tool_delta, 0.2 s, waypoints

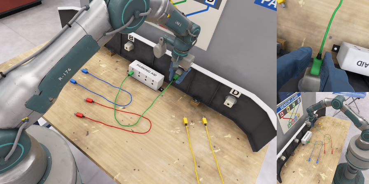R 217 655 684, 0 100 1, -79 0 61, 22. Base. Camera 1594, 6 75 66, 100 -9 0

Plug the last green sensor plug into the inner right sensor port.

R507500489500500500511 B500500500
